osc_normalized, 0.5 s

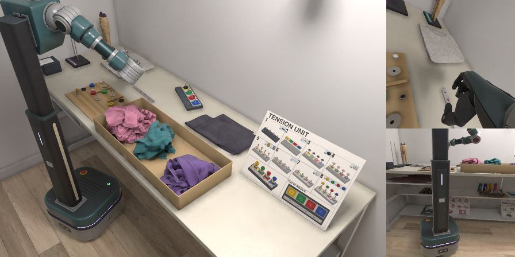R 427 -134 890, -1 0 -100, 94 33 -1, 22, tips 16 21 107, 16 73 107, 6 43 74, -10 40 66, -22 39 60. Base. Camera -912 -1323 1827, 70 39 -60, 48 -87 0

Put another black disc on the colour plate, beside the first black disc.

[-0.344, 0.638, -0.082, 0.006, 0.001, 0.340, 0.54, 0.000, 0.000, 0.000, 0.000, 0.000, 0.000, 0.000, 0.000, 0.000, 0.000, 0.000, 0.000, 0.000, 0.000, 0.000, 0.000, 0.000, 0.000]
